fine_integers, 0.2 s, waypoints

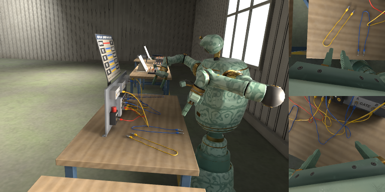R 387 -324 1068, 38 15 -91, 38 -93 1, 110. L 386 332 1069, 38 -15 -91, -38 -93 0, 25. Base. Camera 757 1297 1429, -16 -95 -27, -99 15 4
38736,-32351,106763,-29453,-5765,-6301,11000,38639,33236,106901,29442,-5747,6252,2466,0,0,0

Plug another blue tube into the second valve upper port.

38682,-32406,106799,-29560,-5616,-6163,11000,38559,33197,106987,29450,-5752,6256,2466,111,1968,1256
